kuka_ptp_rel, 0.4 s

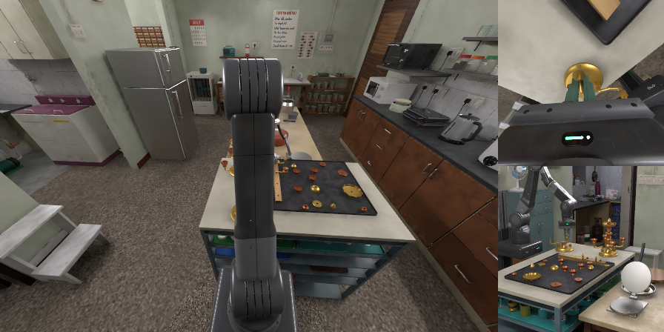R joints -9 30 99 7 55 -130, 462 17 107, -8 8 -99, -71 -70 0, 9. Torso joints 505. Base. Camera -83 7 679, 79 6 -61, 7 -100 0

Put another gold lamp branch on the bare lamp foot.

PTP_REL {A1 -0.43, A2 -0.16, A3 0.44, A4 -0.19, A5 -0.28, A6 -0.24}
GRIP(0.0)
